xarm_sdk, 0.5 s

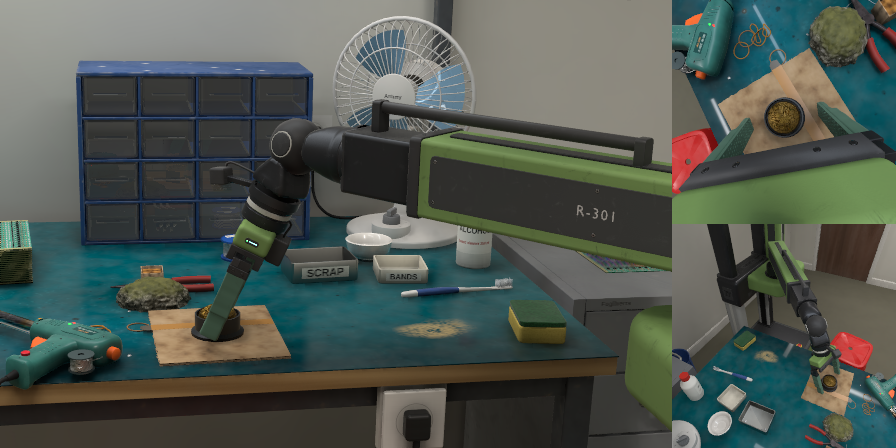R 542 -487 32, 38 -11 -92, -27 -96 1, 110. Camera 672 928 541, -19 -95 -26, -98 19 3
arm.set_servo_cartesian([541.8, -487.5, 32.1, 179.6, -23.3, -15.6])
arm.set_gripper_position(849)

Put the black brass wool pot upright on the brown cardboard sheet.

arm.set_servo_cartesian([541.9, -487.2, 85.4, 179.6, -24.3, -15.5])
